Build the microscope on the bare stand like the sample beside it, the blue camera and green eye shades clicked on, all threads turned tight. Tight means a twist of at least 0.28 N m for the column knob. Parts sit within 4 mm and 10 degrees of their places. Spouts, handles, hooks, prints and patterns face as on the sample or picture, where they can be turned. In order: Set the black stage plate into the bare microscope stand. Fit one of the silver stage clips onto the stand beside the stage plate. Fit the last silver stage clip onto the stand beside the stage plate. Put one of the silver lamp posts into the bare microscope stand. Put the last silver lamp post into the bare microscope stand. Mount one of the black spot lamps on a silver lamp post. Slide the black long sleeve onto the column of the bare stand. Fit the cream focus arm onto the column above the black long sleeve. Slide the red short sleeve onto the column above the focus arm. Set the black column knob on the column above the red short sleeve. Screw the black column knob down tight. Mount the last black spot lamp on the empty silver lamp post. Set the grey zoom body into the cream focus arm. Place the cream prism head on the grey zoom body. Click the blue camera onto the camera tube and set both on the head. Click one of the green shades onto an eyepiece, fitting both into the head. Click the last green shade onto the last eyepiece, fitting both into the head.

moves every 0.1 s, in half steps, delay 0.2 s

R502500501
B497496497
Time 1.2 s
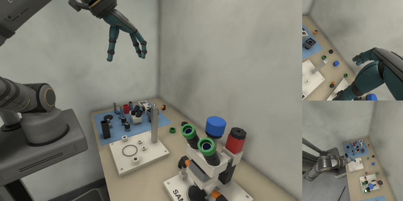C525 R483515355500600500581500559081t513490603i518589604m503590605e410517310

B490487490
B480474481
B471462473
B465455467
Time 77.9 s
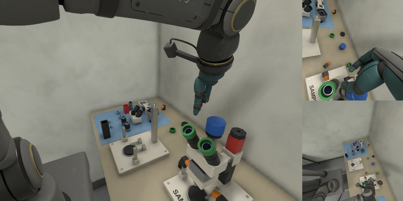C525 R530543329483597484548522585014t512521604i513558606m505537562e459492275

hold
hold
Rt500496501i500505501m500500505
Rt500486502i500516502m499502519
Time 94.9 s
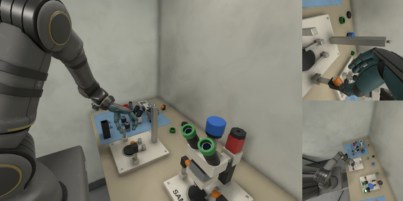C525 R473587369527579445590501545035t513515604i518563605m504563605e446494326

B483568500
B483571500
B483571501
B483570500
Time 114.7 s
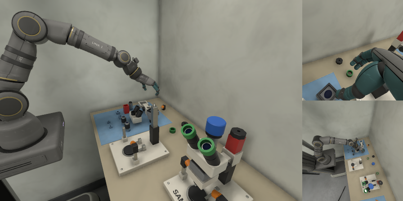C525 R499569427519587545584509447058t512504605i518574606m503575605e401499387

R485524594507540498500
R485530589507540498500
R487542580510540497500
R487552570510540497500
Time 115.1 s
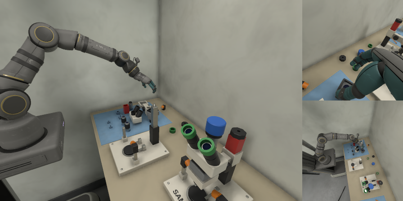C525 R497572442530586542571510430058t512504605i518574606m503575605e400508400

R490570557511540496500
R492586541511538496500
R495604526511536496500
R498614513512534497500
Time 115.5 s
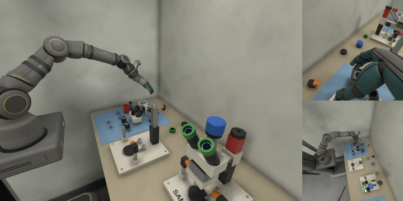C525 R495583454542583538551513415058t512504605i518574606m503575605e402521410

R498608506512530497500
R500588500510524497500
R500558497507516498500
R500530497
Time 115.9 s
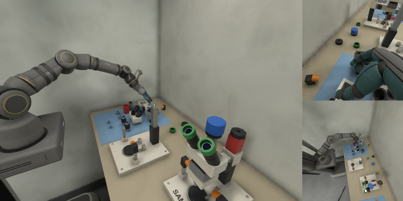C525 R495598456549580535537517409058t512504605i518574606m503575605e404534414

hold
hold
hold
hold
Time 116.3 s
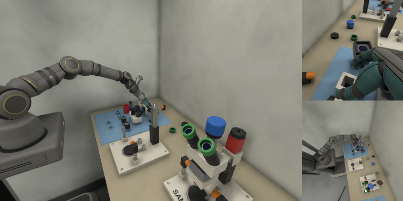C525 R495604456551579534533519407058t512504605i518574606m503575605e405537415

hold
R502498497
hold
R501498496
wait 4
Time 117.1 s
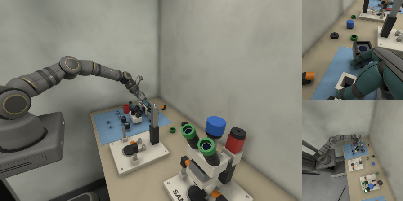C525 R495604456551579534533519407058t512504605i518574606m503575605e405536415

R503514500
R503530500
R503542500
R502546501
R502540501
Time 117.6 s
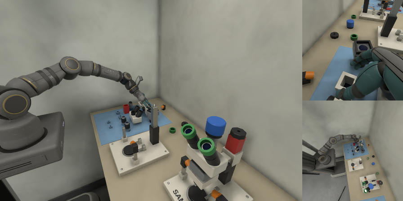C525 R495606456551579534533519407058t512504605i518574606m503575605e406539415

R500536500
R501524498
hold
hold
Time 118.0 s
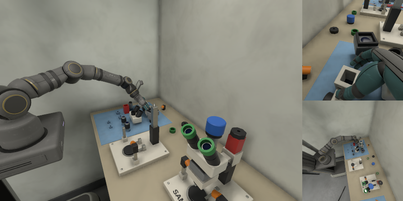C525 R495613456551579534533519407058t512504605i518574606m503575605e406543416

Rt500503500i500498500m500497500
Rt500508500i500493500m500492500
Rt500512500i500489500m500488500
Rt500511500i500489500m500488500
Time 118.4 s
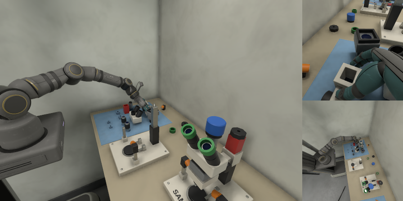C525 R495614456551579534533519407053t513506605i518572606m503572605e407544416

Rt500503500i500496500m500499500
Rt501512499i500495499m500497499
Rt502525494i500487497m500492497
Rt503534489i499481494m501488496
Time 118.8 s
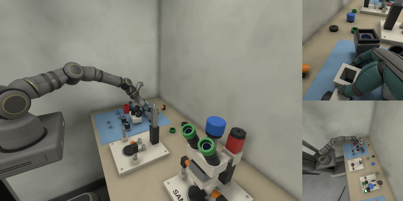C525 R495614456551579534533519407039t513513605i518564605m503566605e407544416

Rt502526493i499486496m500491497
Rt501522495i499488498m500492498
R500500497i500488498
Rt502525493i500486497m500491498
Rt502529491i500483496m501490497
Rt502532490i499481495m501488497
hold
R501490496t503536487i499477493m500484496
R500474497
R501456498500498500500t503533489i499479494m500485496
R502438501500496500500t504534488i499478494
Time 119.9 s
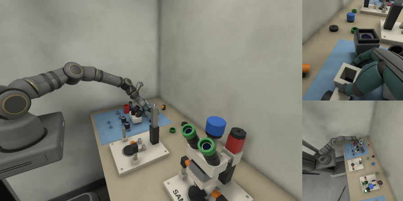C525 R495614456551579534533519407037t512514605i518563605m504565605e406543416

R501420498496488502500t505536487m500484495
R501406496494480505500t508537487
R501398488491472508500t511537487
R504402478490468510500
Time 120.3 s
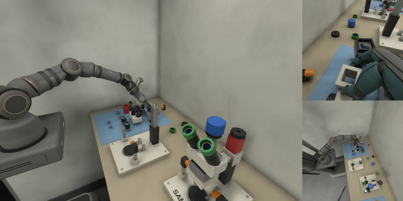C525 R495601456548581534539516409037t506514604i518562605m504566605e405536415

R505412464490464510500
R507422450488462509500t511537487
R507430440491462508500
R510438433491462508500
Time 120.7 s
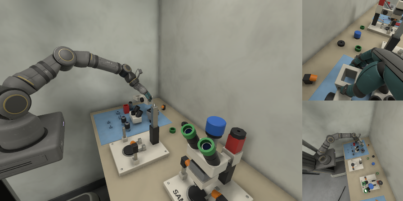C525 R496590452538585537553512416038t509513604i518562605m503565605e403522410

R511442428493462510500
R511446426493460510500
R509448424496460509500
R510448423497460510500t509537487
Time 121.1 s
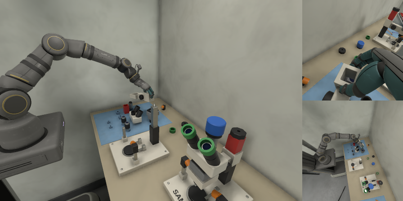C525 R497581441527588539569510429038t511513605i518562605m503565605e402510401

R510448423498460509500
R510448423498460509500
R510450423500460507500
R510450423501460508500
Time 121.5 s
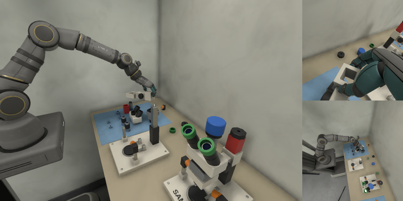C525 R499573428512590541585512448038t514513605i518562605m503564605e404501389

R510450423501460508500
R510448423504458508500
R510448423504458508500
R512448424507458508500
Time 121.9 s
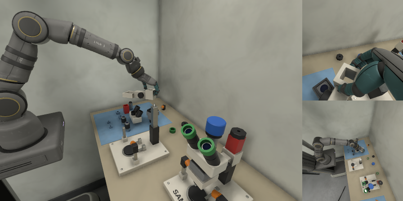C525 R500566416500590543593515468038t514513605i518562605m503564605e406495376

R512450424507458508500
R512450424510460507500
R510450423510460507500
R510452423511460506500
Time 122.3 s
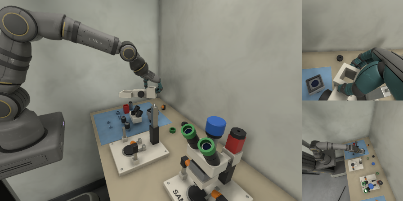C525 R502559406489589544597518487038t514513605i518562605m503564605e407494365

R511454426511460506500
R511456426512460507500
R511462428514460508500t505537487m500486496
R510470433515460506500
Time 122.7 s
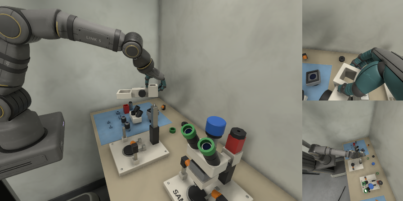C525 R503552394477586546597521510038t514513605i518562605m503564605e411496358

R509488442515462506500
R506512455515464506500
R504532471515470506500
R502540484512478504500e534536471
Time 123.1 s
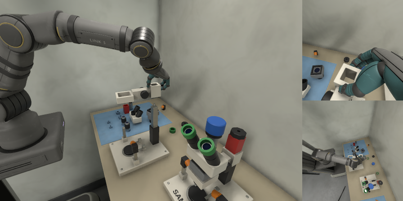C525 R504549384465581547592521532038t512513605i518562605m503565605e419501352

R500532493508486503500
R500518497
hold
hold
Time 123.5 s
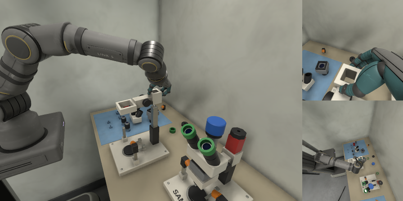C525 R505555382459578547588520543038t511513605i518562605m503565605e423506348

R498498499498500503500
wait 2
R500496500498500503500
R499500502494502505500
R499504502488504506500t509536487i499480494
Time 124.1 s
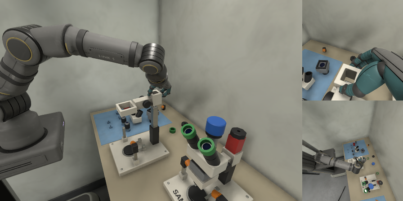C525 R505556382459578547588521543038t511513605i518562605m503565605e424506348

R499508502
R499508502
R499510502
R498510499
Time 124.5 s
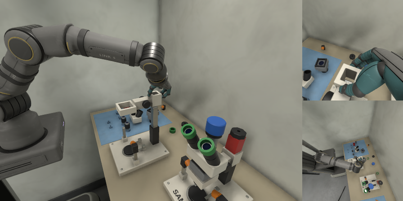C525 R505557383458580544588524541038t512513605i517562605m502565605e424506350

R498510499t508537487i500479494
R498510499
R498512499
R498510499
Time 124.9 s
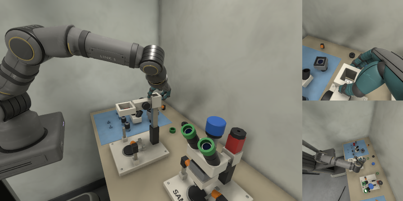C525 R505559383458580544588524541038t512513605i517562605m502565605e424506349

R498506499
R500494500
hold
hold
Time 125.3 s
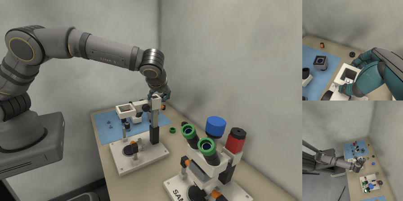C525 R504562383458580544588524541038t512513605i517562605m502565605e424507349

hold
R500494497
hold
R500496497
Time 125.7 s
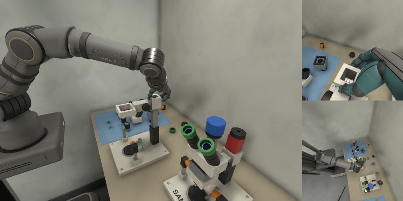C525 R504561383458580544588524541038t512513605i517562605m502565605e424507349

R498498499497496500500
R500500500496492499500
hold
R499498502
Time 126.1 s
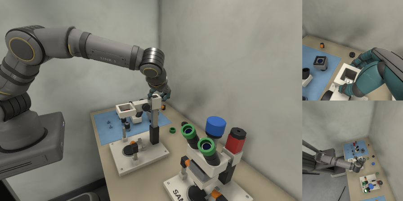C525 R504561383458580543588524541038t512513605i517562605m502565605e424507349

hold
R496494502
hold
R496496499
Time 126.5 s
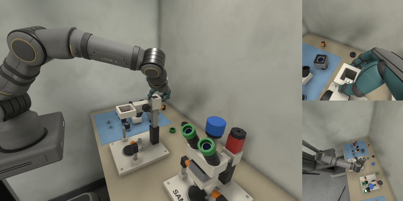C525 R504561383458581541587523544038t513513605i517562605m502565605e425507350

R495496496
R496498495t506536487
hold
R499496494
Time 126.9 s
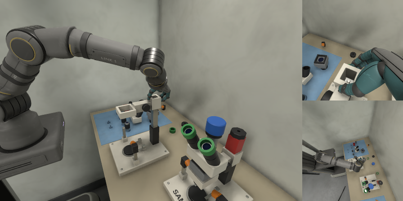C525 R504561383458581541587523544038t512513605i517563605m502565605e424506350

R501496496
R502496497
hold
R503496500
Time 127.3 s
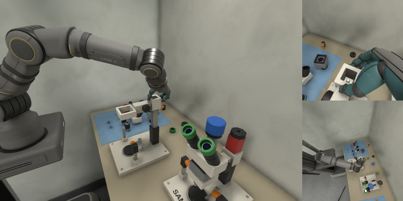C525 R504561383458581541587523544038t511513605i517562605m502565606e424507349

R502496501
R500496503
R499496502
R498496499
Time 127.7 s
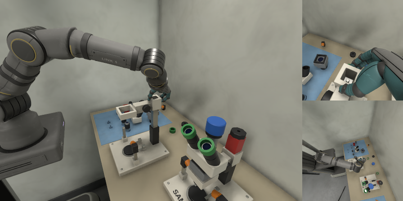C525 R505561383458581541587523544038t511513605i517562605m502565606e425507350

R497496498
hold
hold
R498494499
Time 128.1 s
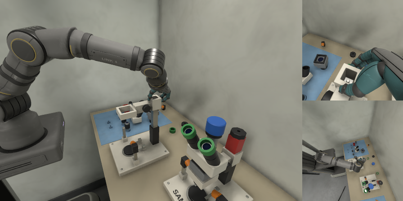C525 R504562383458581541587523543038t511513605i517562605m502565606e425507350

hold
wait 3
R497496500
hold
hold
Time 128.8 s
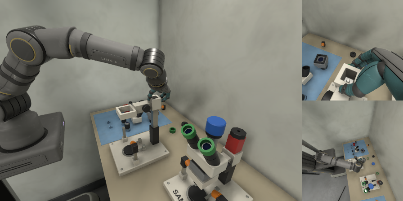C525 R504561383458581541587523543038t511513605i517562605m502565606e424507350

hold
hold
Rt508537486m501484495
R498496499
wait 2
R498514499
R498534499
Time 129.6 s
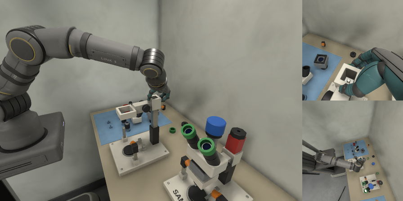C525 R504562383458581541587523543038t512514605i517563605m503565605e424507350

R498556499
R500568497
R498576499
R498578499
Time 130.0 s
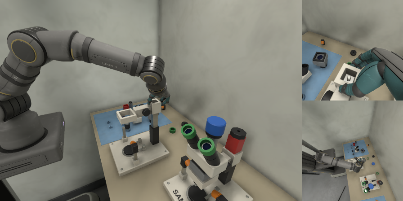C525 R504569383458581541587523544038t512514605i517563605m503565605e426508349

R498570499
R498558499
R498542499t508536487
R498530499
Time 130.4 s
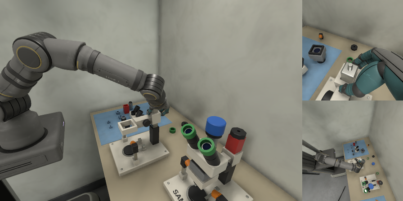C525 R504581383458581541587523544038t512514605i517563605m503565605e428512348

hold
hold
hold
R497502500500500500500t506528492i500484497m501488497
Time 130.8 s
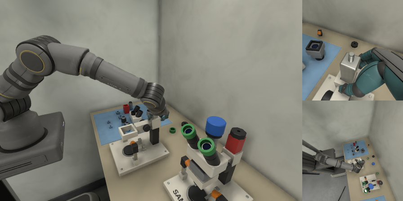C525 R504585383458581541587523544038t512514605i517563605m503565605e429513348

Rt502510499i500495499m500496499
Rt500499500i500501500m500501500
Rt500499500
Rt500499500i499501500m500501500
Rt500498500i499502500m500502500
